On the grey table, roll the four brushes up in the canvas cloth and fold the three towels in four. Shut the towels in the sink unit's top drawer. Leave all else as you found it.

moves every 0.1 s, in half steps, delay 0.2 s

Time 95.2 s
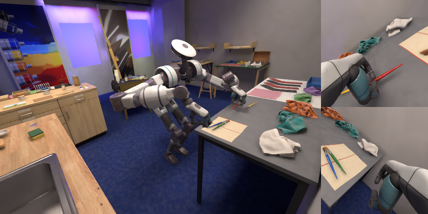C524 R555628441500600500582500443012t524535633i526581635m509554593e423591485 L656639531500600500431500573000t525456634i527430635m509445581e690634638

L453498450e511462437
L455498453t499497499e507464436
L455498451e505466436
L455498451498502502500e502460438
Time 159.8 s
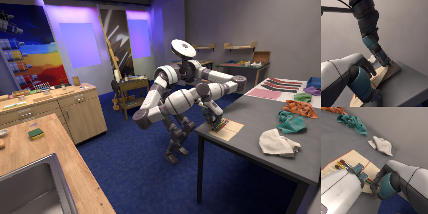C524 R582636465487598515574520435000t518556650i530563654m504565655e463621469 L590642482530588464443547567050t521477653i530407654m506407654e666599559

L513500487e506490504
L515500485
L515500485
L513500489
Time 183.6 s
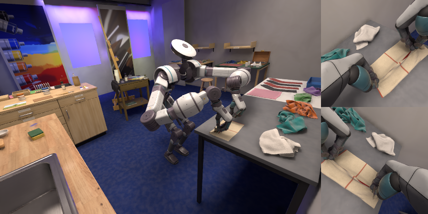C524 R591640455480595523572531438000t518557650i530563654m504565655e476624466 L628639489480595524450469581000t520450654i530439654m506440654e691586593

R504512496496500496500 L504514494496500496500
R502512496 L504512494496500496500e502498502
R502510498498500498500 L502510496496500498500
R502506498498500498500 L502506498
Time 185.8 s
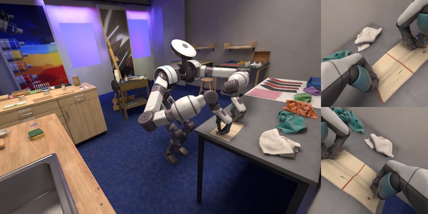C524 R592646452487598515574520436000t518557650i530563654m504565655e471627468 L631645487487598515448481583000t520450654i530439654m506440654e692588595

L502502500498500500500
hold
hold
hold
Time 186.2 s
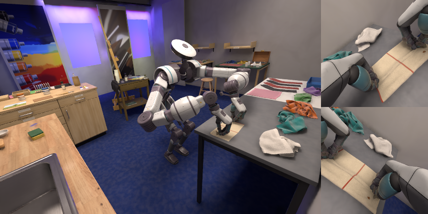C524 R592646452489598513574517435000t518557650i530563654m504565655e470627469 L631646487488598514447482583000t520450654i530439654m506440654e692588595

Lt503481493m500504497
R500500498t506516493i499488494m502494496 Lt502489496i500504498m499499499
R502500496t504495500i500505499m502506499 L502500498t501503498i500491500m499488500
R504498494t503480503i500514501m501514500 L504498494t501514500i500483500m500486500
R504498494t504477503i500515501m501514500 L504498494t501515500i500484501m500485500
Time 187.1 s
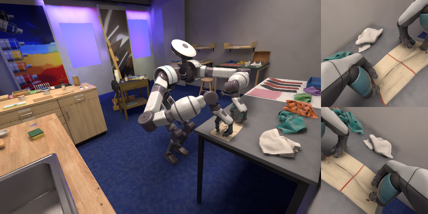C524 R593646450489598513574517435025t522535653i530579654m506581655e471627468 L632645486488598514447482583022t521464653i530421655m506421654e692588595

Rm500499500
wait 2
R500494498t500498500i500502500m500502500 L500496498500498498500t500501500i500498500m500499500
R502490498498502500500t500495500i500505500m500506500 L502490498498498498500t500505500i500495500m500495500
R502482498496504498500t500493500i500507500m500507500 L502482496498498498500t500507500i500493500m500493500
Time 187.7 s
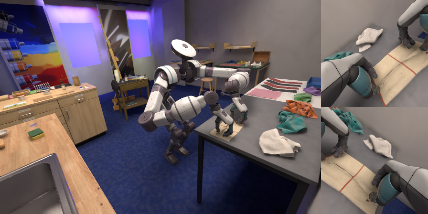C524 R594646450489598513574517435025t522535653i530581654m506581655e472627468 L632645485488598514447482583025t522465653i530420654m506419655e692588595

R502478498496504498500 L502478496496496498500t500506500
R504472494494506498500 L502472494496494496500e498478494
R507472492494506496500 L505474492494492494500
R505474490492508493500 L505476488493492491500
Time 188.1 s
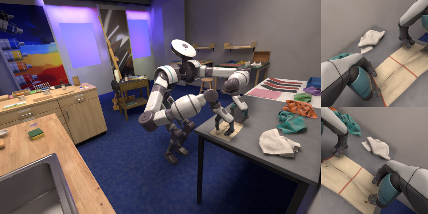C524 R594641449491599511572514432039t521528653i530588654m506588655e473626467 L633641484490599511444485582039t521472653i530413654m505413655e692586594

R503478488492508493500 L503480488493492491500
R503480486490508493500 L501482486493492491500
R503484484490508493500 L501486486492492493500
R503488486492508493500 L501490486492494493500
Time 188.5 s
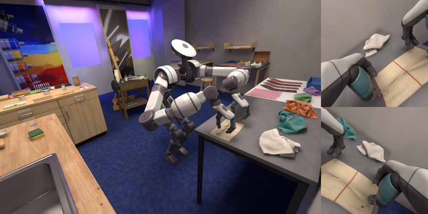C524 R595637447495600507569508428039t521528653i530588654m506588655e473625467 L634636482495600506439492579039t521472653i530412654m505412655e691583593

R503492486494506496500 L503494488494494494500
R503496490494504496500e494494500 L503498492496496496500
R501500492 L500500494498498498500
L500500496498498498500
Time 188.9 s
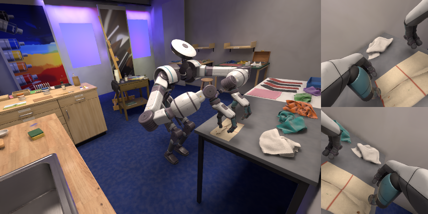C524 R596634444499600501566501425039t521528653i530588654m506588655e472625467 L635635479499600501435499576039t521472653i530412654m505412655e690582590

hold
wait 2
R502502500t500503500i500497500m500497500 L500502500t500497500i500503500m500503500
R502504498t500504500i500498500m500499500 L502504498t500496500i500501500m500501500
R504510496t501512498i500493499m500496499 L506508496t500491498i500504499m500503499
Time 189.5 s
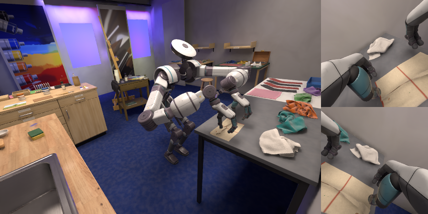C524 R596634443500600500565500424039t521528653i530588654m506588655e472624467 L635635478500600500435500576039t521472653i530412654m505412655e690582590

R504514494t500501500i500498500m500498500 L508512495t500499500i500501500m500502500
R507518492t500504499i500497499m500497499 L508516495t500497500i500502500m500502500
R507518492t499496501i500502500m500500501 L509518493t500503501i500499501
R504520494498502500500i500502501 L508520495i500500501e500504500
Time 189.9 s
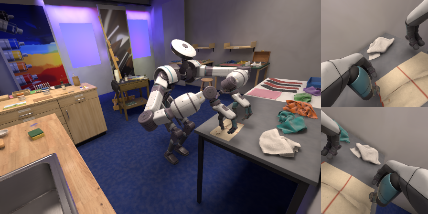C524 R597636443500600500565500424027t522536652i530583654m506584654e472625467 L636636478500600500435500576030t522466652i530416654m506415654e690583590

R502522496m500501500 L506520494498500500500m500499500
R502522498 L504520496i500501500
R500522498t500499500 L502520498
R500522500 L500522500
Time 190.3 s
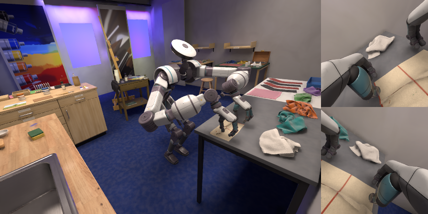C524 R598641441500600500565500424032t521532653i530585655m506584654e472627468 L637641476500600500435500576032t521468653i530415655m506416654e690585590

R500522500 L500522502
R500520500 L500520502
R500516500 L500516500
R500512500 L500512500
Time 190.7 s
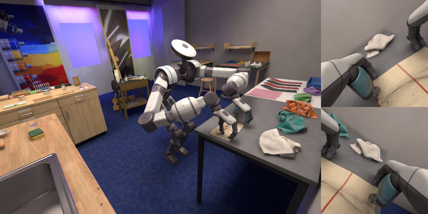C524 R598646441500600499565500424032t521532653i530585655m506584654e471629469 L638645477500600500435500576032t521468653i530416655m506415654e690588590

R500508500 L498508500
L500504500
hold
hold
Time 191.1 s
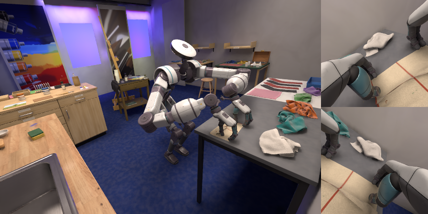C524 R598648441500600499565500424032t521532653i530585655m506584654e471630470 L637647477500600499435500576032t521468653i530416655m506415654e690589590

Rt500503500i500495499m500497500 Lt500496500i500504500m500504500
R500504500t500504500i500494499m500496500 L500504500t500495500i500506500m500505500
Rt500504500i500494500m500496500 Lt500495500i500506500m500505500
Rt500505500m500496500 Lt500494500i500506500m500505500
Ri500496500m500496500 Lt500494500i500506500m500505500
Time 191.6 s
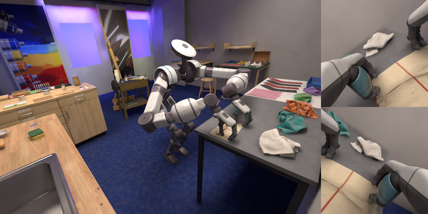C524 R598648441500600500565500424028t521533653i530581654m506582654e471630470 L637647477500600499435500576027t521466654i530419655m506418655e690589590

Rt500506500i500495500m500496500 Lt500493500i500506500m500505500
Rt500506500i500495500m500496500 Lt500492499i500507500m500505500
Rt500507499i500495500m500496500 Lt500491499i500507500m500505500
Rt500508499i500495500m500496500 Lt500491499i500507499m500505500
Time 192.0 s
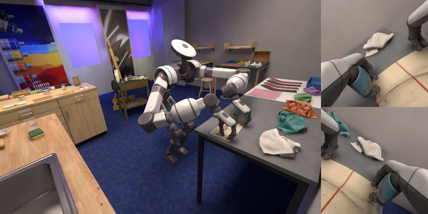C524 R598647442500600500565500424019t521536654i530574655m506576654e471630470 L637647477500600500435500576016t521463654i530428655m506425655e690589590

Rt500507499i500495500m500496500 Li500507499m500505500
Rt500507500i500494500m500496500 Lt500493499i500506499m500505500
Rt500506500i500494500m500495500 Lt500493500m500506500
Rt501507499i500494499m500495500 Lt500493500m500506500
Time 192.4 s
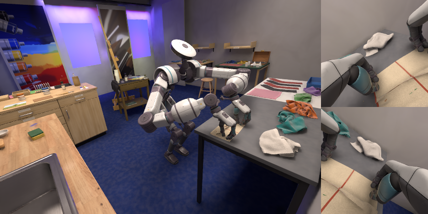C524 R598647441500600500565500424009t521541654i530569655m506572654e471630470 L637647477500600500435500576003t521456654i530435655m506431655e690589590

Rt501509499i500495499m500495500 Lt500492499m500505500
Rm500495500 Lm500501499
Rt500507499m500495500 Lt501486496i499507498m501503498
Rt500509499 Lt502480493i499511496m501504497
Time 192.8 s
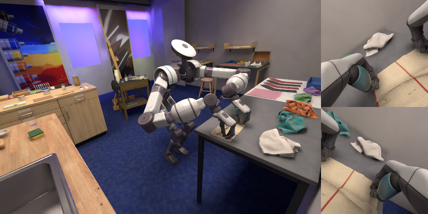C524 R598647442500600500565500424000t521546654i530562655m506566654e471630470 L637647477500600499435500576000t521453655i530438655m506438655e690589590

Rt500506499m499500500 Lt502479492i499513495m500505498
Rt501511497i500494498m500499499 Lm500504498
Rt502517494i500489496m500496498
Rt502521492i499486494m501495497
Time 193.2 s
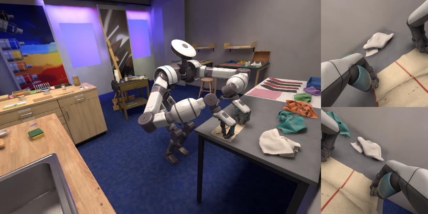C524 R598647442500600500565500424000t521548655i530563655m506562654e471630470 L637647477500600499435500576000t521449654i530437655m506440653e690589590

Ri499487495
Rt502519493
hold
hold
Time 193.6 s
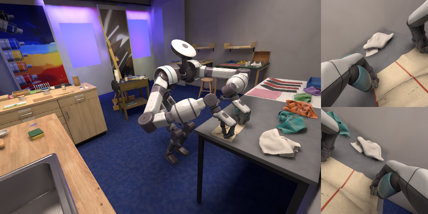C524 R598648441500600500565500424000t521551654i531562655m506560653e471630470 L637647477500600499435500576000t520449654i530438655m506440653e690589590

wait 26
R500504500 L500504500
hold
R498504500 L500504502
R498504502 L498504502
R498504502 L498504502e500494500
R498504502 L498504504
R496504504 L498504504
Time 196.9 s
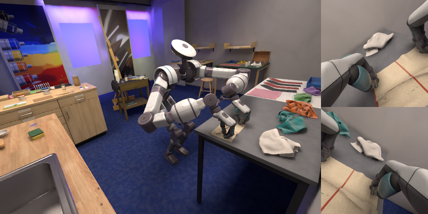C524 R598648442500600499565499424000t521551653i531562655m506560653e470630470 L637647477500600499435500576000t520449653i530437655m506440653e690589590

L498504504
R498504502
R498504502 L498504502
L498504502
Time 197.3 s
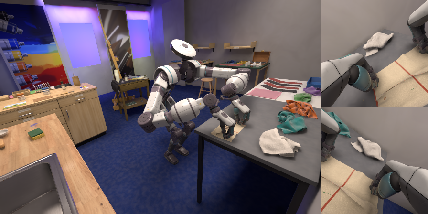C524 R597648442500600499565499424000t521551653i531562655m506560653e470629470 L637647477500600499435501576000t520448653i530437655m506440653e690588590

hold
hold
hold
R500502500 L498502500
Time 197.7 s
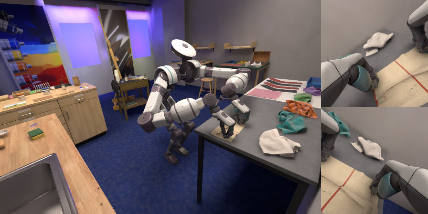C524 R597648443500600499565499424000t521551653i531562655m506560653e469629470 L636647478500600499435500576000t520448653i530437655m506440653e690588591

R500500500 L498500500
R500496500 L498496502
R498490500 L500490502
R498484500 L500486502
R498482502500500498500 L500484502500500498500
R498484504498498498500 L498484502498500498500
R498486504496498498500t501501500i498503500m499504501 L496484502496500496500t501500500i500499500m500496501
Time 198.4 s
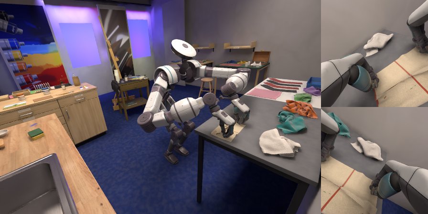C524 R597645442500600499565499424000t521551653i531562655m506560653e470629470 L636645478500600499435501576000t520448653i530437655m506440653e690587591

R496484506496500496500t500500499i499503500 L496484506496500496500
R495484508496500496500m499504501 L495486508496500498500
R496486506496500498500t500502499m500501500 L496488506496500498500t501496499i500502499m500499500
R496488506496500498500t501504499i500497499m500499500 L496490504t501497499i500501499
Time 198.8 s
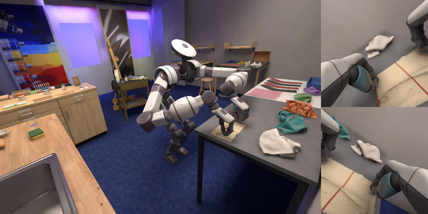C524 R596642443502600497565497424000t521550654i530565655m506563654e468628470 L636642479503600497435504576000t520450654i530435655m506437654e690586591

R496492504 L496492504498500498500
R496496502t501504499 Lt501497499i499502499
L500498502t501497499e500490500
Rt501503499
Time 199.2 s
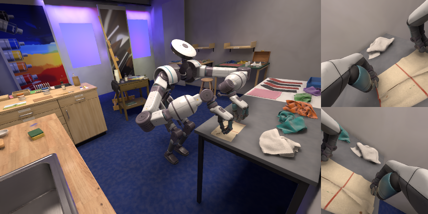C524 R595640444504600495565493424000t520551653i531565655m505564654e467627470 L635639480504600495435507576000t521449653i530435655m506436654e691586591

Ri500498499 Lt501496499i500503499
hold
hold
Lt501497499
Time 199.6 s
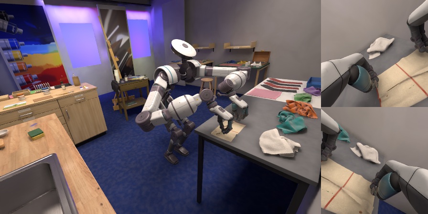C524 R595640444504600495565494424000t520551653i531565655m505563654e467627470 L635639480504600495435506576000t520449653i530435655m506436654e691584591

hold
hold
hold
Lt501496499
Lt501497499
hold
hold
Lm500501500
hold
hold
Li500502499
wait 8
R502500498t501501500i499500500m500502500 L500500498t501499499i500501500m500498500
R504500498t501492501i500509501m500510501 L502500496t501509500i500491501m500490501
R506500494502500500500t501482501i501519502m500514500 L504500494502500502500t501519501i500483501m500485501
R507502492504500502500t500480500i500517500m500519500 L507502492504500502500t500520501i500480500m500481500
R509504491504500504500t500486500i499512499 L507504490504500504500
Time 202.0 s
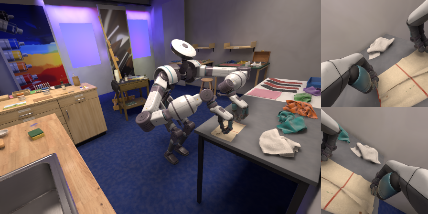C524 R596640444504600495565494424000t521550653i530567655m505567654e467627470 L635639479504600495435507576000t521451653i530433655m506433654e690584591

R509506491504500504500 L509504489504500504500i500494499
R509506491506500504500 L509506491506500504500t501501500i500499500
R507506492506500504500 L507506490506500504500m500499500
R504508494504500504500 L505508492
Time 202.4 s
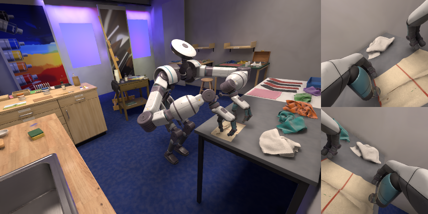C524 R597640442502600498565497424035t521530653i530585655m505585654e470627469 L636640478501600498435503576035t521470654i530413655m506415654e690585591

R504512496e504496496 L502510494502500502500
R502514500502500502500 L502514498502500502500
R500516500 L502516498
R500518498 L502518498
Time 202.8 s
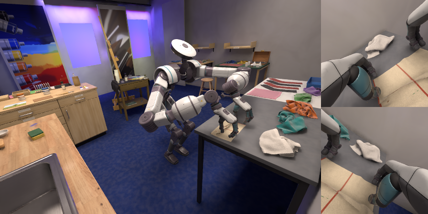C524 R598643441499600501565501424036t521529654i530586655m505586655e473627468 L637642476499600501435498576036t522470654i530414655m506414654e690586589

R500518498 L500518500
R500516500 L500516500
R500514500 L500512500e500500500
R500510500 L500510500
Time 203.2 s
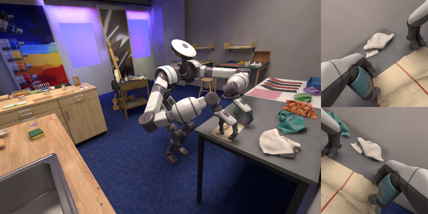C524 R598646441498600501565502424036t521529654i530586655m505586654e472629469 L638646476499600501435498576036t522470654i530414655m506414654e690589590

R500506500 L500506500
hold
Li500500499
hold
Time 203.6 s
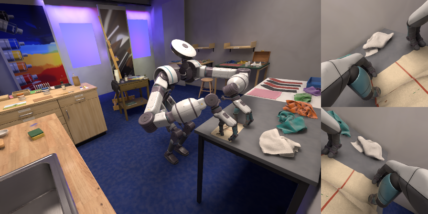C524 R598648441499600501565502424036t521529654i530586655m505586654e472629469 L638647476499600501435498576036t522470654i530414655m506414654e690588590

hold
R498504502t500504500i500498500m500498500 L498504502t500497499m500501500
R496504504t500507500i500494500m500495500 L496504504t500493499i500504500m500505500
R496504506t500507500i500491500m500492500 L494504506502500502500t500490500i500508501m500508501
R496504504502500502500t500506500i500494500m500495500 L496504506t500491500i500510500m500510500
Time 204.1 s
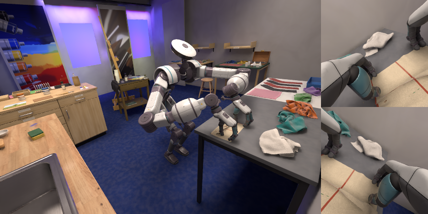C524 R598648442499600501565502424032t521532654i530584655m505584655e471629469 L637647476499600501435498576032t522467653i530414654m506415654e690588590

R496504504t500507500i500494500m500495500 L496506506t500497500i500505500m500505500
R496504504t500506500i500495500m500496500 L496506506504500500500t500498500i500506500m500504500
R496504506t501507498i500493498m500497499 L493506508t500499499i500503499m500501499
R493506508502500502500t501513496i500489497m501495498 L493506508504500502500t500492498i499508498m500503499
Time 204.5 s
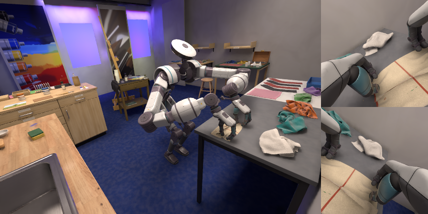C524 R597647442498600502565503424019t521539654i530579655m505577655e471629469 L637647477498600501435498576018t522460653i530420655m506424655e690589590

R494504506t501512496i500490497m501495498 L495506508t501486496i499511496m500505498
R496502506502500502500t501507498i500494498 L496506506t501486496i500511497m500505498
Rt500501500i500498500m500499500 Li500506498
Rt500499500i499500500 Lt500498499i500502500m500501500
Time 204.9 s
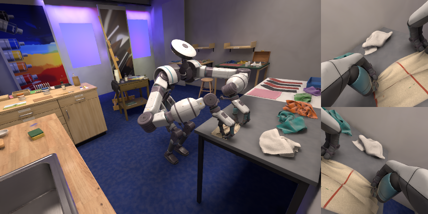C524 R596648444497600503565504424000t522550651i530569653m506571653e470629470 L636647478497600503435496576000t522449650i529430652m506428653e690589590

Rt500497501m500501501 L500500500t500501501i500500501
Rt500497501i500501500 Lt500503502i500499501m500499501
Rt500496501i500502501 Lt500504502i500498501
Rt500501500i500499500 L500502500t501498499i500502499m500502500
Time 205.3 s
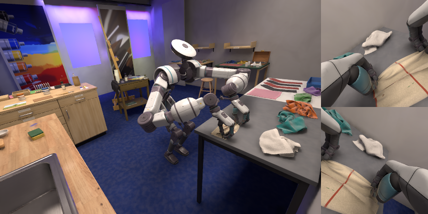C524 R596648444497600503565504424003t522547652i529569653m506571653e470629470 L635647479497600503435496576000t522449651i530431653m506429653e690589590

R500502500t501508498i500496499m500498500 L500502502t501492497i500505498m500504499
R498502502t501512497i500493498m500496499 L498502502t501491497
Rt501510497 L498502502
Rt501509497i500493498m500497499
Rt501509497i500492498 Li500505499
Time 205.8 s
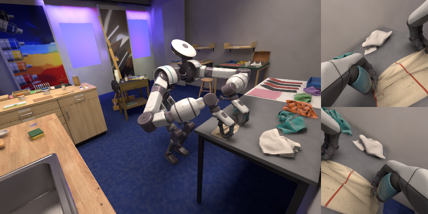C524 R596648444497600503565504424000t522551651i530568653m506569653e470629470 L635648479497600503435496576000t522446650i530432652m506433652e690589590

Lm500501500
Rt501510497i500492497m500499500
Ri499491497m500498500 Lt502494498i499506498
Lm500501500
R500500500t501511497 L500500500
R500498500500500498500t501511496 L500498500
R498494500498500498500i500490497m500498500 L500492500498502498500m500501500
R498488500496500498500t502511496i500489496 L498488500496502496500t502493498
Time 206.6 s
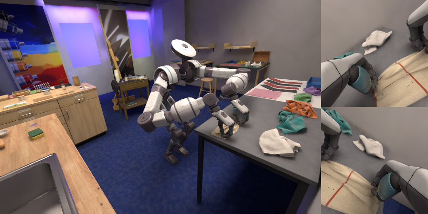C524 R596648445497600503565504424000t521551652i529568654m506566652e470629470 L635647479497600503435496576000t521445650i529433653m506434652e690589590

R500484502496500496500t502512496 L498484502496500496500
R500482502496500496500m500498499 L498484504496498498500i500507498m500501500
R498484502494500496500 L498484502494500498500e502486502
R498484502 L498486504494500496500t500506503i500498501m500499502
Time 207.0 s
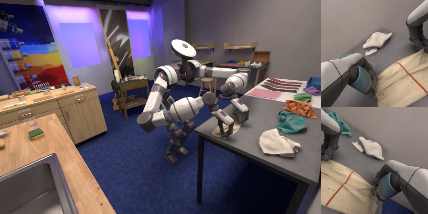C524 R595645445500600501565501424000t521551652i530568654m506565653e468628470 L635645479500600501435499576000t521445650i529432653m506434653e690588590

R496486504496500498500 L496486504496500496500t500504503i500501501m500502502
R496484506494500496500i500489496 L496486506496500496500t500502502i500502501m500501501
R493486508494500496500 L496484506496500496500i500504501
R494488506496500496500 L495486508496500496500t501496499i500503499m500502499
